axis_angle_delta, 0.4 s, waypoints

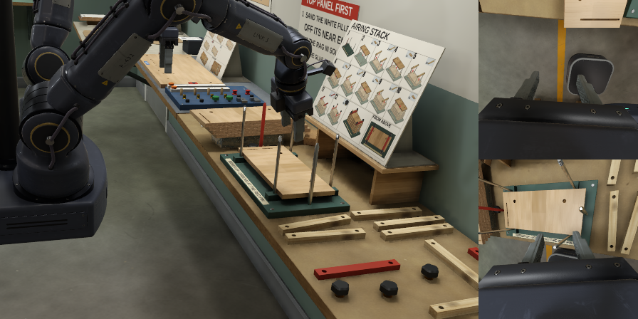R 588 -139 203, 28 34 -90, 15 -94 -31, 50. L 401 387 227, 0 0 -100, -1 -100 0, 66. Base. Camera 39 -1291 606, 32 88 -36, 95 -32 8

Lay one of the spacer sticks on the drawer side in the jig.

right position: -2.5 -12.4 -0.3; rotation: -0.79 0.60 0.11 25.0
left position: 0.0 0.0 0.0
base: 0.0 0.0 0.0
